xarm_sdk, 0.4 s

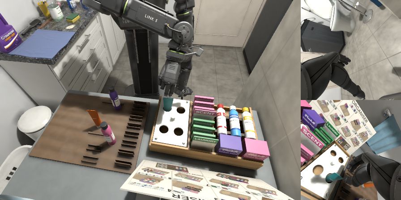R 534 116 962, -6 -13 -99, 95 -30 -2, 19, tips 13 24 105, 20 56 105, 6 55 105, -9 34 55, -18 33 50. L 83 319 391, -47 -15 -87, 25 -97 3, 81, tips 13 10 103, 18 -89 104, 3 -90 105, -11 -90 102, -24 -88 86. Base. Camera 953 52 1428, -63 -1 -78, 3 100 -4
right.set_servo_cartesian([534.3, 116.4, 962.2, -178.7, 8.4, 72.8])
right.set_gripper_position(201)
right.move_thumb(12.7, 23.9, 104.7)
right.move_index(20.2, 55.6, 105.1)
right.move_middle(5.6, 55.4, 105.5)
right.move_ring(-8.5, 34.3, 55.3)
right.move_little(-18.1, 32.7, 50.1)
left.set_servo_cartesian([83.1, 318.9, 391.0, 177.9, 29.4, 13.2])
left.set_gripper_position(850)
left.move_thumb(12.6, 10.4, 103.3)
left.move_index(17.7, -89.0, 104.3)
left.move_middle(3.3, -89.5, 105.2)
left.move_ring(-10.5, -90.1, 102.1)
left.move_little(-23.7, -87.9, 85.7)
base.move(0.0, 0.0, 0.0)

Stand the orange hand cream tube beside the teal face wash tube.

right.set_servo_cartesian([533.1, 114.1, 962.8, -178.7, 8.4, 72.7])
right.set_gripper_position(202)
right.move_thumb(12.7, 23.8, 104.6)
right.move_index(20.2, 55.8, 105.0)
right.move_middle(5.5, 55.6, 105.5)
right.move_ring(-8.6, 34.3, 55.3)
right.move_little(-17.9, 32.8, 49.4)
left.set_servo_cartesian([82.8, 318.3, 392.0, 178.0, 29.3, 13.3])
left.move_thumb(12.6, 10.3, 103.3)
base.move(8.1, 9.1, -0.6)
